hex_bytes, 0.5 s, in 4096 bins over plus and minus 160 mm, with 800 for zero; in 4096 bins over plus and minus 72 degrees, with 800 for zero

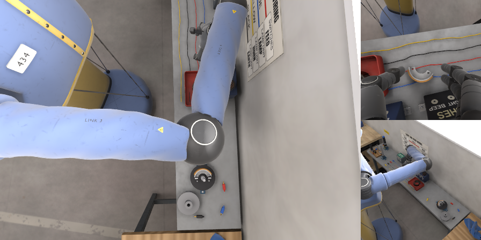R 86 946 426, -24 96 11, 22 -6 97, 88, tips 0 -50 177, 15 59 178, -15 63 178. Base. Camera 1009, 0 100 8, 100 0 0

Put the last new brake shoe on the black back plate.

7B87FE94D7DB7F285B5EA80077A8008008008008007CA800800800800
